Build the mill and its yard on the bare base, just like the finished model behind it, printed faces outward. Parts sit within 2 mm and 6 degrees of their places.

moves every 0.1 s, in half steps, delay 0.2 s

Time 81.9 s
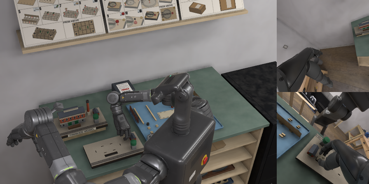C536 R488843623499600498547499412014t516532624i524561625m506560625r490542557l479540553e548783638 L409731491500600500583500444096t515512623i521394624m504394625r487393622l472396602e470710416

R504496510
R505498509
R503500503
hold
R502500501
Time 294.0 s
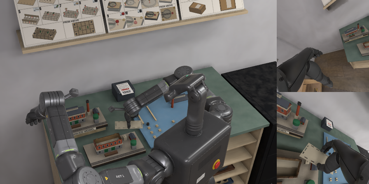C536 R487822624500600500488500599043t515519624i523576625m506578626r490543557l479540553e557755633 L419731516500600500571500429096t515512623i521394624m504394625r487393622l472396602e465711432

R426504448501472503500
R451514467499480502500
R474520480499488502500
R490524492
R499520497
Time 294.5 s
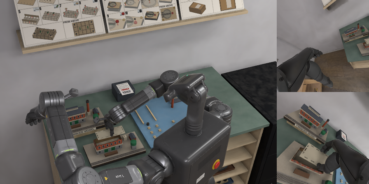C536 R468824611500600500463500593043t515519624i523576625m506578626r490543557l479540553e545756625 L419731516500600500571500429096t515512623i521394624m504394625r487393622l472396602e465710432

R502510501
hold
hold
hold
hold
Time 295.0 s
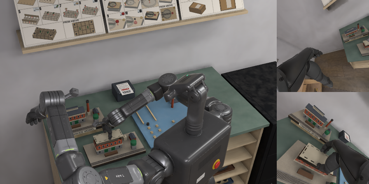C536 R467828610499600500462500593043t515519624i523576625m506578626r490543557l479540553e544758625 L419731516500600500571500429096t515512623i521394624m504394625r487393622l472396602e465710432

hold
hold
R506498502
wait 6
R502496496
R500498494
R500498489
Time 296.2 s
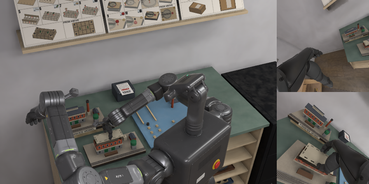C536 R467828610499600500462500593043t515519624i523576625m506578626r490543557l479540553e544758625 L419731516500600500571500429096t515512623i521394624m504394625r487393622l472396602e465710432

R498498488499498502500
R499498487
R498498488
R500498489
R500500494
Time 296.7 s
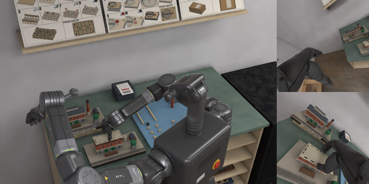C536 R466828607498600500461500592043t515519624i523575625m506578626r490543557l479540553e543759624 L419731516500600500571500429096t515512623i521394624m504394625r487393622l472396602e465710432

R503502497
R504502502
R503502503
R503504503
R503504503
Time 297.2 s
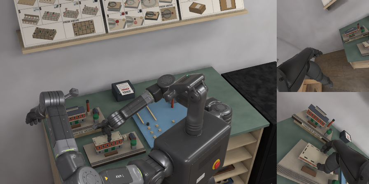C536 R466828607498600500461500592043t515519624i523576625m506578626r490543557l479540553e543760624 L419731516500600500571500429096t515512623i521394624m504394625r487393622l472396602e465710432

R504502502
R504500502
R504500502
R504502502
hold
